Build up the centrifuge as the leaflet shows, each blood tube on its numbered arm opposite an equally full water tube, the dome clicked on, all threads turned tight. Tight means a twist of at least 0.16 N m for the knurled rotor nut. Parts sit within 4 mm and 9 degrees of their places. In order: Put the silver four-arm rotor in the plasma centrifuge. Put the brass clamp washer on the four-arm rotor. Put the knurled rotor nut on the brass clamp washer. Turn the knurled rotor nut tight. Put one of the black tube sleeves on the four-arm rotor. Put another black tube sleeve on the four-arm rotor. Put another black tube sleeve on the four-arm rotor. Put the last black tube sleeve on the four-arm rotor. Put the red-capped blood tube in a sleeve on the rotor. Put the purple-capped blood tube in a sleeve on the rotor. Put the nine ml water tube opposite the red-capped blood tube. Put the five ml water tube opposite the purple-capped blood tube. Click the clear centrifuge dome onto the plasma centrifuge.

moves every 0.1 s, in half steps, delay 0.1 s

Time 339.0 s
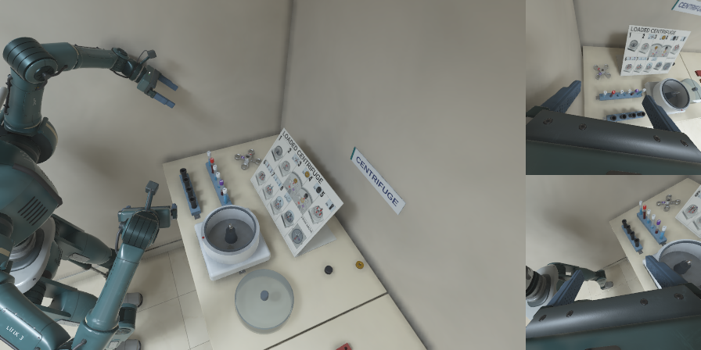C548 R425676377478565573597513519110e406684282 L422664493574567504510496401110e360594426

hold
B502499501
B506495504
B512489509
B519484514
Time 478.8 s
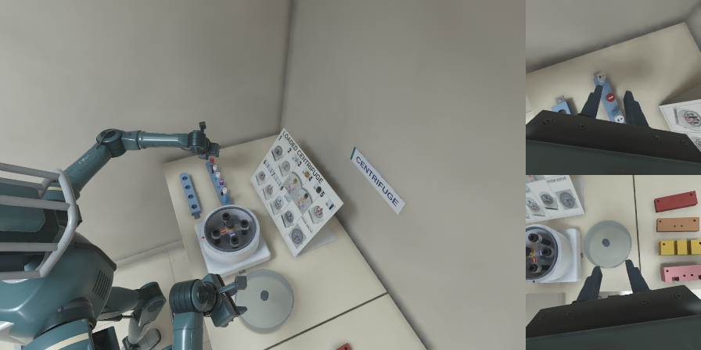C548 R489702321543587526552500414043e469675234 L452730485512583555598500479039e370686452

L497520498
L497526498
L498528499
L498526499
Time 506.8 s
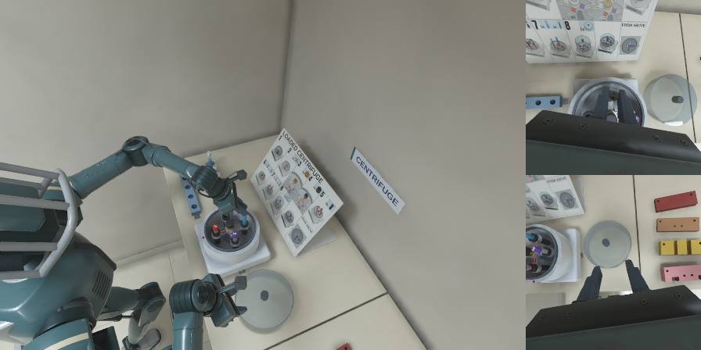C548 R489702321543587526552500414043e469674234 L491714398553585508515500401016e400680435

L500542500
L498530499
L500518500
hold
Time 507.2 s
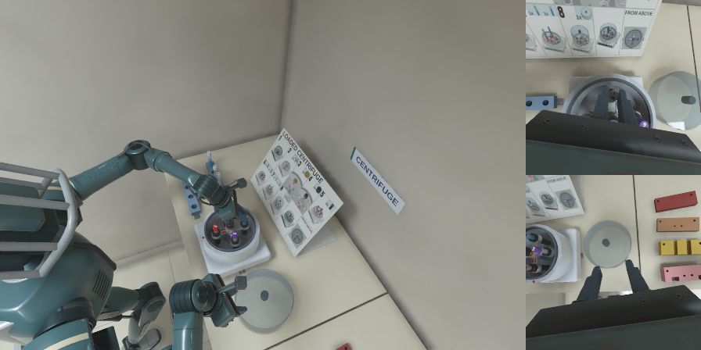C548 R489702321543587526552500414043e469674234 L491722398553585508515500401016e400684435

hold
hold
L501500498500500500520
hold
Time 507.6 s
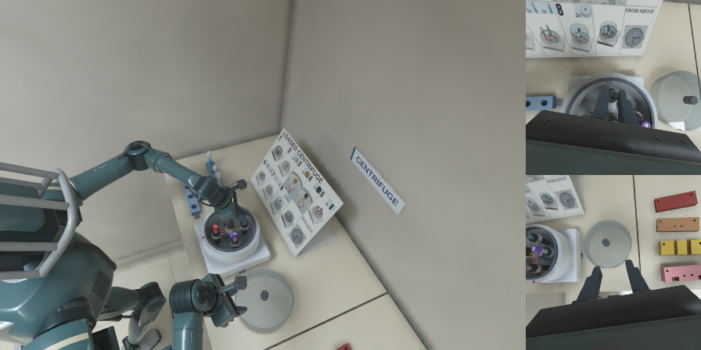C548 R489702321543587526552500414043e469674234 L491722398553585508515500401019e400684435

L500500500
hold
hold
hold
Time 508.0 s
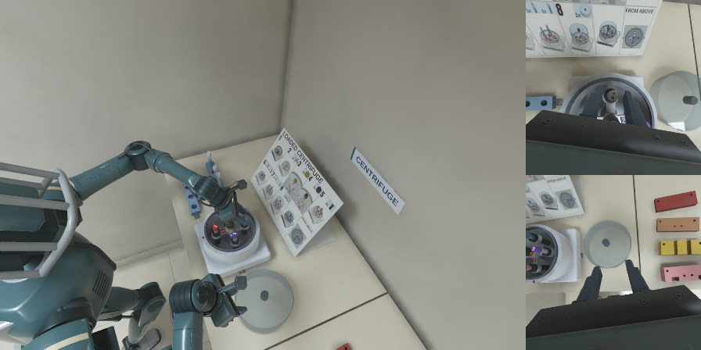C548 R489702321543587526552500414043e469674234 L491722398553585508515500401036e400684435

L500494500
L500486500
Re500502500 L497472505e498478503
L494460513
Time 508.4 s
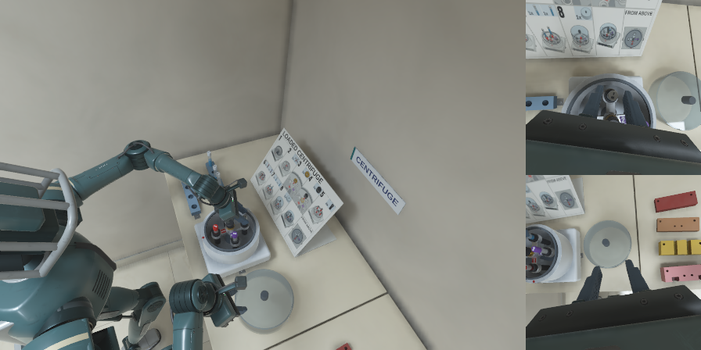C548 R489702321543587526552500414043e469674234 L491719399553585508515500401036e399682435

L486456532500496500500
L476464554499490502500
L466478576499486502500
L459492593499484502500
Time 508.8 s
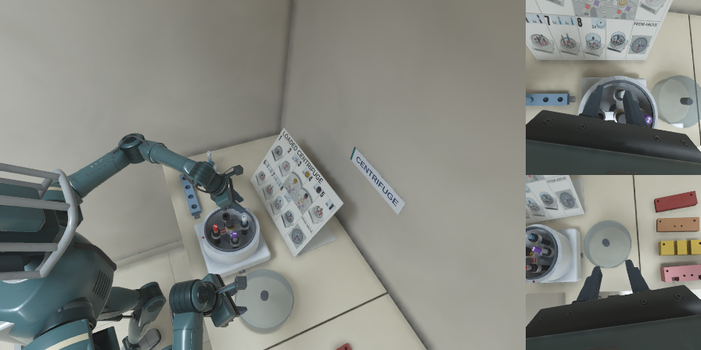C548 R489702321543587526552500414043e469675234 L486712409552585511521500402036e393678440

L456498601501484503500
L455502602501484503500
L454502601499484502500
L453500603499482502500
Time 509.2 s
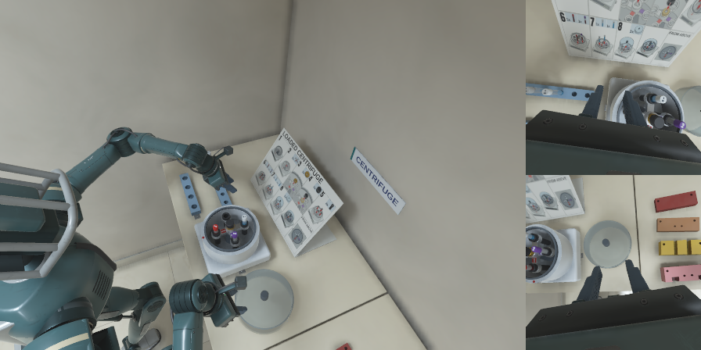C548 R489702321543587526552500414043e469675234 L476712431549586517533500405036e380679448

L455504602500482500500
L456510601500484500500
L457522596501484503500
L458534592501484503500e452510514
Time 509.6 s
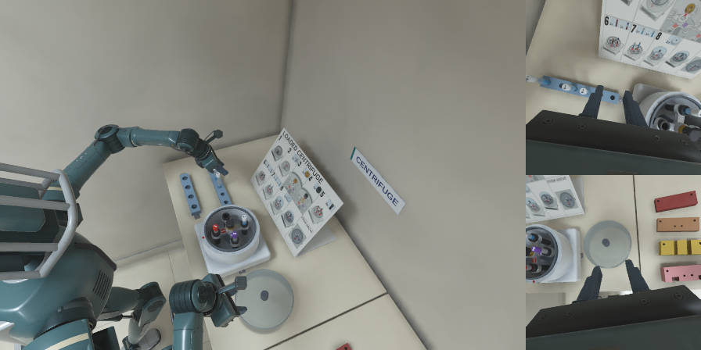C548 R489702321543587526552500414043e469675234 L466714452546586522544500410036e369681453

L460546589499486502500e456512512
L463552584500486500500e458518508
L468550570500488500500e469518506
L475544551500490500500e481512504
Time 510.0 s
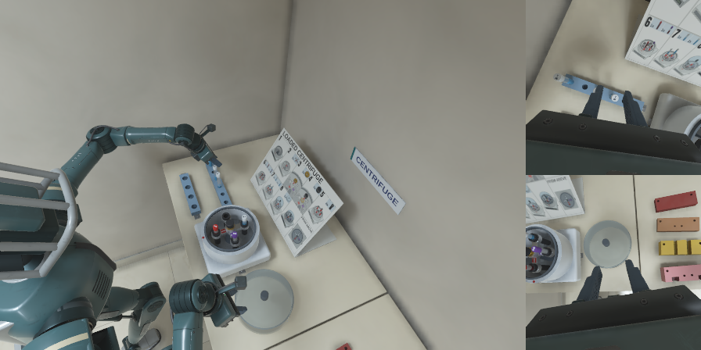C548 R489702321543587526552500414043e469674234 L458724470543586526553500415036e360684455

L486534532
L494520513
L498510503
L500504500
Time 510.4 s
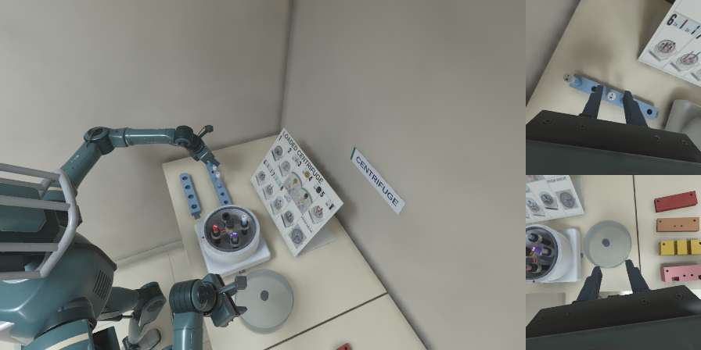C548 R489702321543587526552500414043e469675234 L456729474542586527555500416036e358686455

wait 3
L500500500
hold
hold
L500506500
L501514498
L499522497
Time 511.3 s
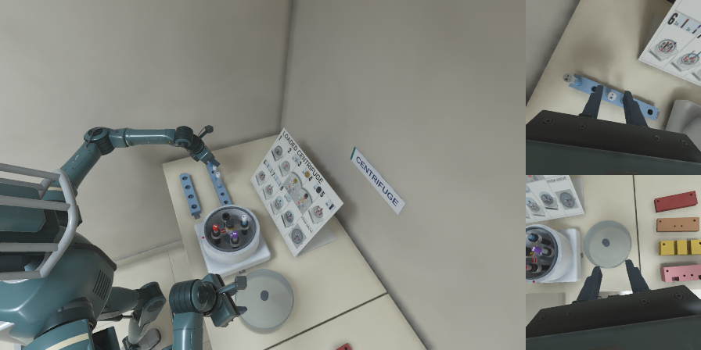C548 R489702321543587526552500414043e469675234 L456730474542587527555500416036e358686455

L499528497
L500528500
L500526500
L500518500
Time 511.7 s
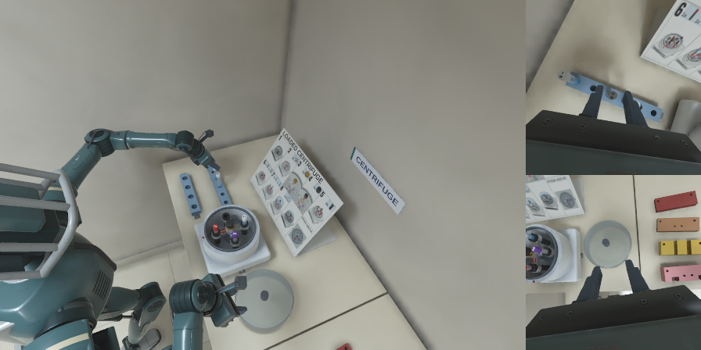C548 R489702321543587526552500414043e469675234 L456736474542587527555500416036e358688455

L500510500
L500504500
hold
hold
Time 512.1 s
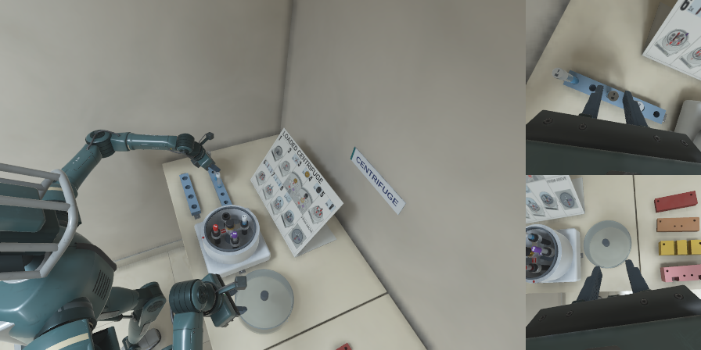C548 R489702321543587526552500414043e469675234 L456738474542586527555500416036e358689455

L500500500500500500464
hold
hold
hold
hold
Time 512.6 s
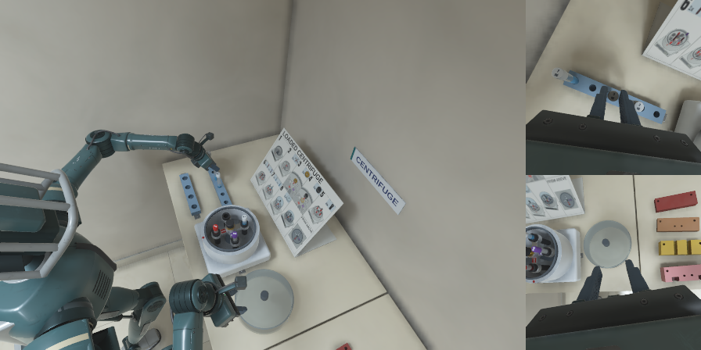C548 R489702321543587526552500414043e469675234 L456738474542586527555500416017e358689455

hold
hold
L500490500
L500478500
L500454500
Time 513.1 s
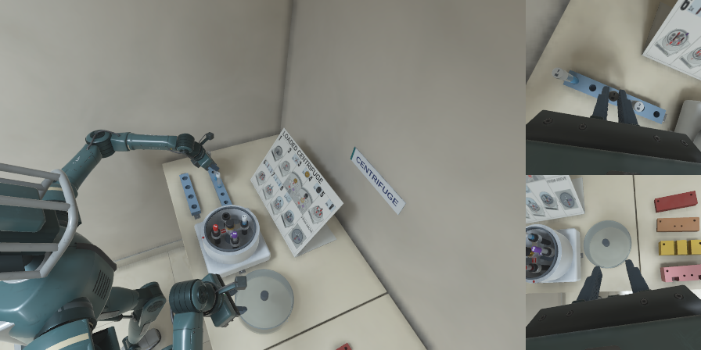C548 R489702321543587526552500414043e469675234 L456737474542587527555500416016e358688455

L500434500
L500416500
L501404498
L503400492
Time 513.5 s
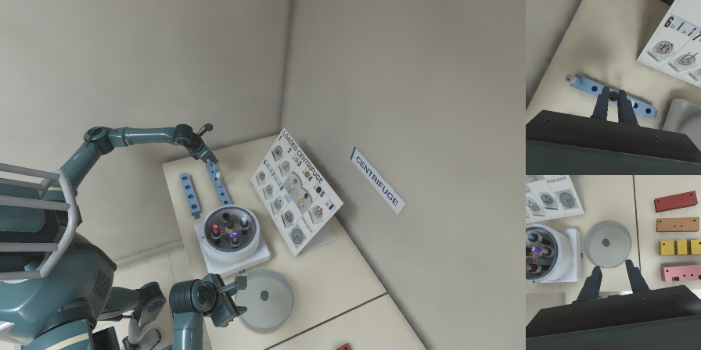C548 R489702321543587526552500414043e469675234 L456722474542586527555500416016e359683455

L504406486500502500500
L508426467500506500500
L515448445500508500500
L522472421502512501500e523480494
